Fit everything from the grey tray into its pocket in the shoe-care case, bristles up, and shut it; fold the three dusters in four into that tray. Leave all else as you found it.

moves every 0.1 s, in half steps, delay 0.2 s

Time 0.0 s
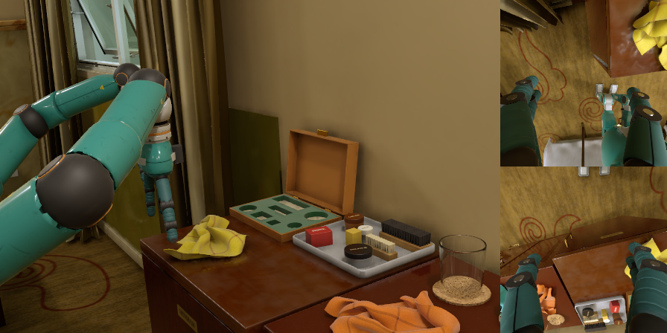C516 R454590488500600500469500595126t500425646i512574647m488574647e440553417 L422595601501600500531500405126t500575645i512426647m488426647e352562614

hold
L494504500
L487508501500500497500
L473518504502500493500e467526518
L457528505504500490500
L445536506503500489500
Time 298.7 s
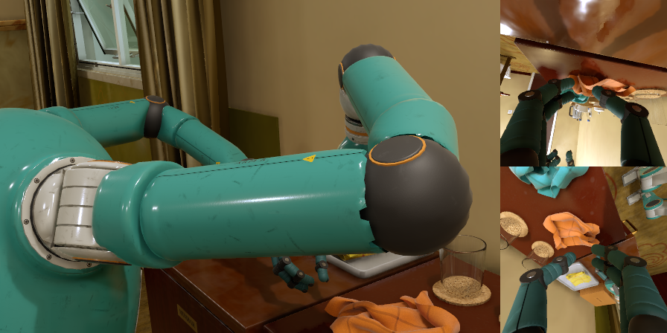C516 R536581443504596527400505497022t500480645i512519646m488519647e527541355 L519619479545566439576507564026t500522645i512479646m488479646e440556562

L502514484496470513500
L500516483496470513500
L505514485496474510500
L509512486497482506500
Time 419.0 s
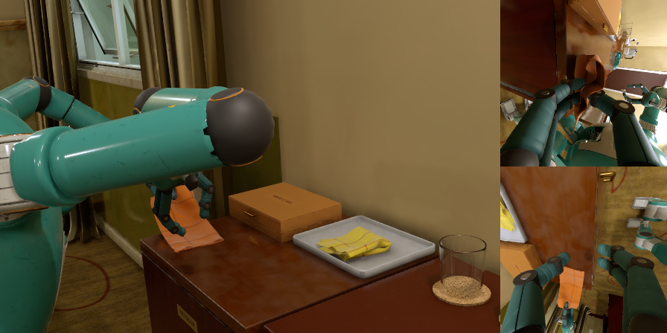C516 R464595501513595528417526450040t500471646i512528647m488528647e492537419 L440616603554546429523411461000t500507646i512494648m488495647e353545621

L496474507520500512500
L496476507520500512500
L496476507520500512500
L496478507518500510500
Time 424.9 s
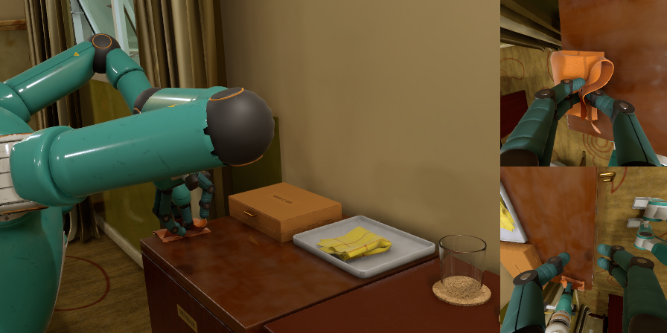C516 R464596501513595528417526450040t500471646i512528647m488528647e492537419 L450626578501591541540537416000t500507646i512494648m488494647e410521591

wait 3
Lt500474483i500523487m500520488
Lt500490493i500507494m500506495
Lt500509499i500491498m500490499
Lt500514500i500486499m500486500
Lt500516501i500485500m500485501
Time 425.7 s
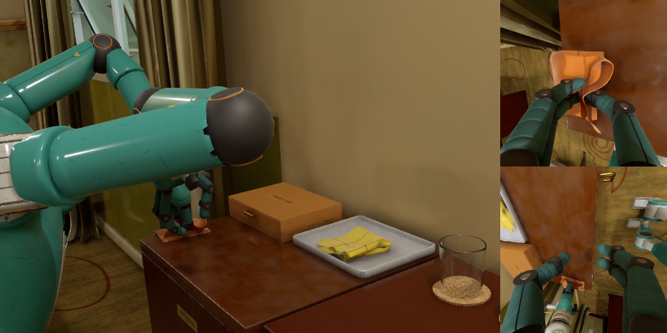C516 R464596501513595528417526450040t500471646i512528647m488528647e492537419 L450626577502591541540537416000t500507645i512494647m488494646e410521591

Lt500509501i500490501m500491501
Li500497501m500497501
hold
Lt500499500m500501500
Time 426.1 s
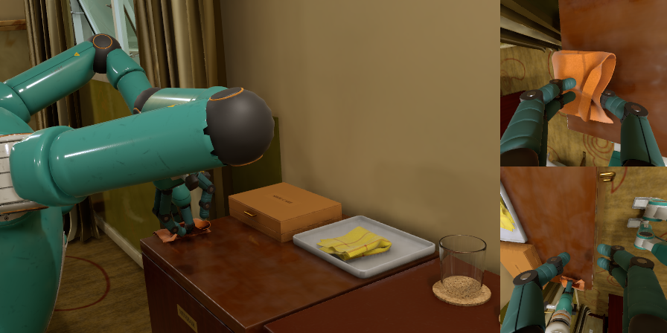C516 R464596501513595528417526450040t500471646i512528647m488528647e492537419 L450626578502591541540537416025t500522645i512480646m488480647e410521591

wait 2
L503500497t500505500i500495500m500495500
L504498493t500514500i500487500m500487500
L506494489t500517500i500483500m500483500
L507492485
L509488483499500499500e504488487
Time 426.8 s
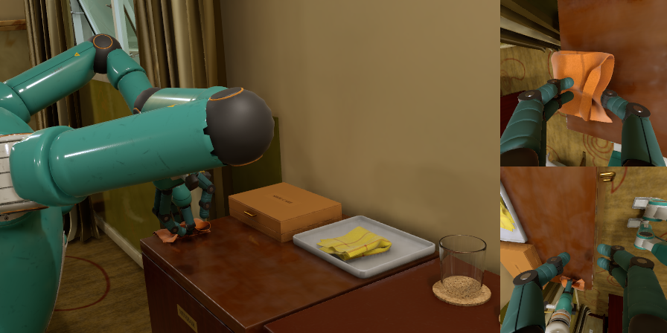C516 R464596501513595528417526450040t500471646i512528647m488528647e492537419 L450626577501591541540537416034t500526645i512475647m488475647e411521590

L509484483496500499500
L507478485492500497500
L506476489490500496500
L501476499486500494500
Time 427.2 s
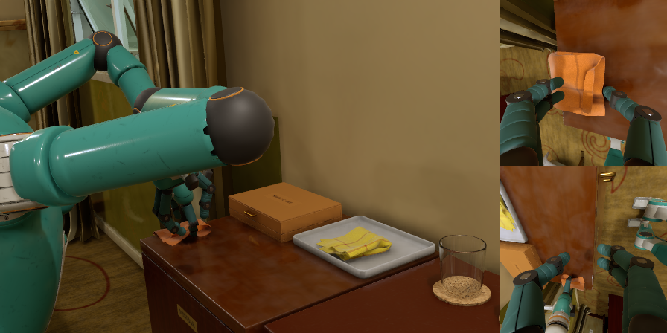C516 R464595501513595528417526450040t500471646i512528647m488528647e492537419 L452623574502591541540536416058t500538645i512463647m488463647e411519588

L497478508482500493500
L491480517479500490500
L488480522478500488500
L488480525476500490500
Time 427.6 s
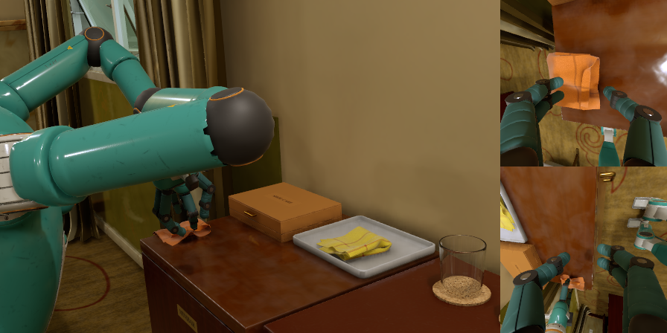C516 R464596501513595528417526450040t500471646i512528647m488528647e492537419 L453618573506595531542525413059t500539645i512462647m488462647e405516593

L487482527476500490500
L485482525476500490500
L488482522479500490500
L493486518483500491500
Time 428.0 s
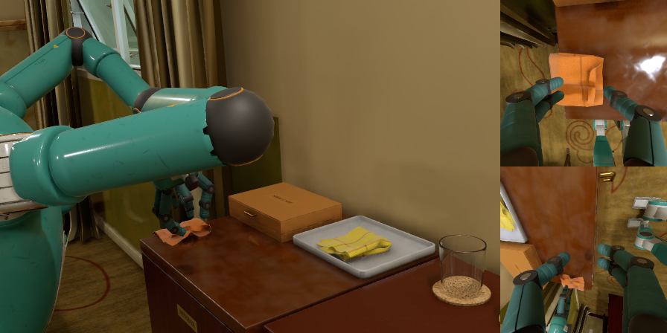C516 R464595501513595528417526450040t500471646i512528647m488528647e492537419 L451614577513598516543509410059t500539645i512462647m488462647e390516604

L494492511487500496500
L496496507493500498500
hold
L500500500
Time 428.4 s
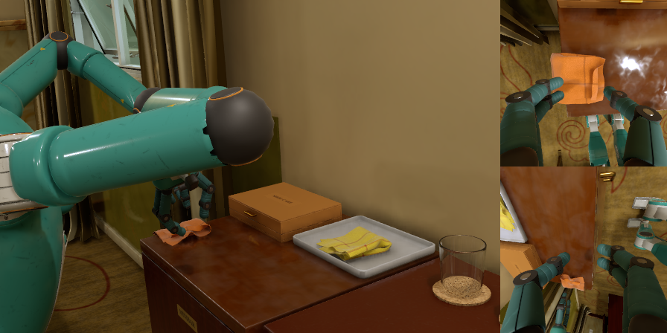C516 R464595501513595528417526450040t500471646i512528647m488528647e492537419 L448611581520598501543492410059t500539645i512462647m488462647e378518610

hold
hold
hold
L503506494493502501500
L504512487486502503500
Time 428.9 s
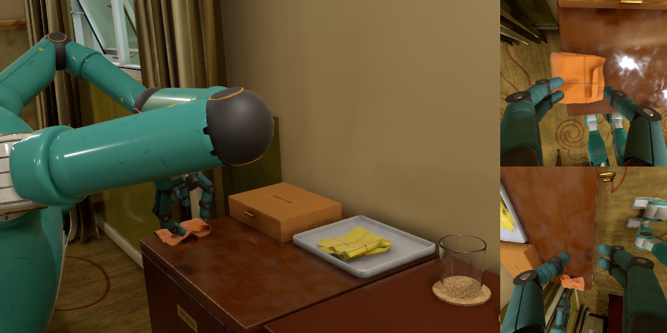C516 R464596501513595528417526450040t500471646i512528647m488528647e492537419 L448611581521598500543491410059t500539645i512462647m488462647e377518611

L509520480477502505500
L512524475472502505500
L513526476472502505500e514528506
L510526479476502504500
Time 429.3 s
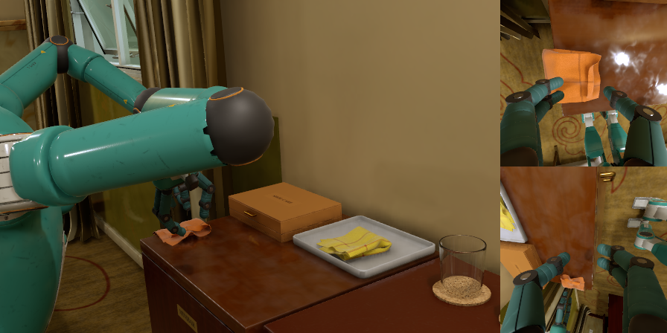C516 R464595501513595528417526450040t500471646i512528647m488528647e492537419 L449613578519598490542483411059t500539645i512462647m488462647e378521611

L509526483486502503500
L507524485
L507520485497500500500
L507516485
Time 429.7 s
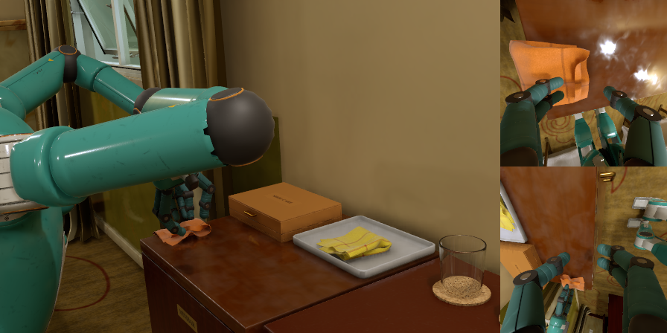C516 R464595501513595528417526450040t500471646i512528647m488528647e492537419 L451619573515595474542470414059t500539645i512462647m488462647e381527612

L510510482500500500500
L512506478
L513504476
L513502476
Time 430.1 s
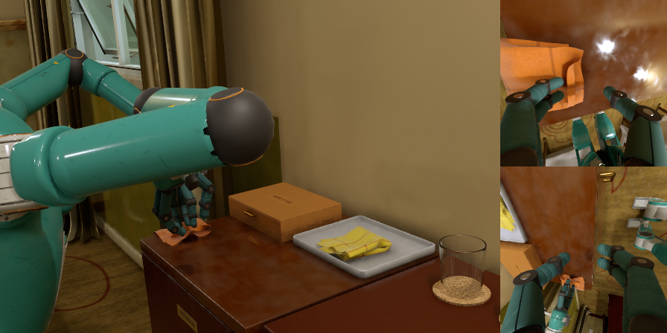C516 R464595501513595528417526450040t500471646i512528647m488528647e492537419 L453622570515595473542469414059t500539645i512462647m488462647e385529612

L513504476
L510504476
L509502478
L509496480
